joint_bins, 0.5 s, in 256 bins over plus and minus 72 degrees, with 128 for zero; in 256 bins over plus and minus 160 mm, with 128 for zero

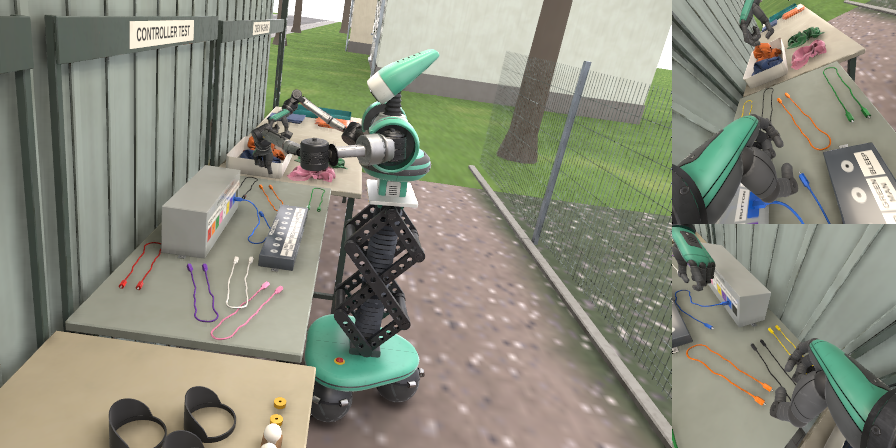R joints 36 57 -2 82 87 -91 -21, 489 -408 1071, -15 26 -96, 87 49 0, 14, tips 18 26 107, 17 67 107, 6 43 74, -10 40 66, -22 40 59. L joints 85 31 -86 86 109 -59 -25, 471 -22 1010, -20 -5 -98, -23 97 0, 15, tips 17 -26 107, 17 -68 108, 6 -43 74, -10 -40 66, -22 -39 59. Torso joints 317. Base. Camera 243 2081 1646, -3 -93 -36, -99 -2 13

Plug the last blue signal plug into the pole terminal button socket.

128 128 127 130 127 128 130 38 128 128 128 128 128 128 128 128 128 128 128 128 128 128 128 128 129 128 129 129 128 127 39 128 128 128 128 128 128 128 128 128 128 128 128 128 128 128 128 130 160 128
